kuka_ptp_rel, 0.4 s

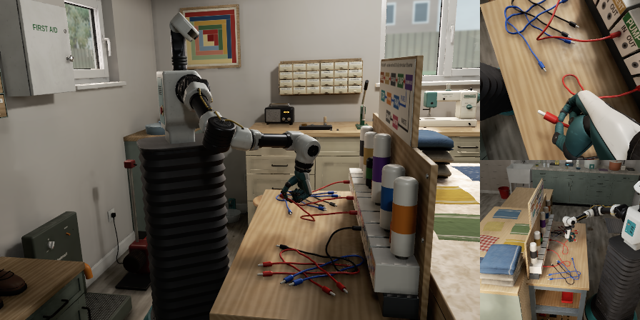R joints -11 67 100 78 -88 6, 262 -473 114, -69 13 -71, 72 16 -68, 0, tips 18 37 106, 19 52 108, 6 45 62, -10 43 56, -22 42 51. Torso joints 425. Base. Camera -334 -1757 593, 31 93 -22, 95 -32 -4

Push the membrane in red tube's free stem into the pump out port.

PTP_REL {A1 6.85, A2 -8.38, A3 0.38, A4 -14.53, A5 -8.69, A6 20.61}
